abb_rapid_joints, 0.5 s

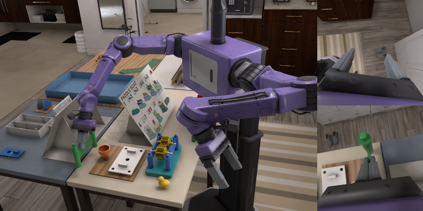R joints 99 34 52 75 110 31 -25, 673 -176 129, 42 37 -83, 67 -74 0, 5. L joints 149 72 33 108 21 149 76, 409 498 334, -23 52 -82, 91 42 1, 80. Torso joints 837. Base. Camera 883 1007 963, -40 -77 -50, -86 50 -7
T_ROB_R: MoveAbsJ [98.7,34.4,51.8,74.6,110.5,31.4,-25.2], vmax, fine, tool0;
T_ROB_R: g_MoveTo 5.3;
T_ROB_L: MoveAbsJ [149.4,71.7,33.4,107.7,21.2,149.2,76.4], vmax, fine, tool0;
T_ROB_L: g_MoveTo 80.4;
Set_torso [837.0];
Set_base [0.0,0.0,0.0];

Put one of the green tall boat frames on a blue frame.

T_ROB_R: MoveAbsJ [123.3,37.2,40.7,103.9,96.6,30.1,4.9], vmax, fine, tool0;
T_ROB_R: g_MoveTo 0.5;
T_ROB_L: MoveAbsJ [149.2,71.9,33.5,107.8,21.2,149.1,76.5], vmax, fine, tool0;
Set_torso [838.1];
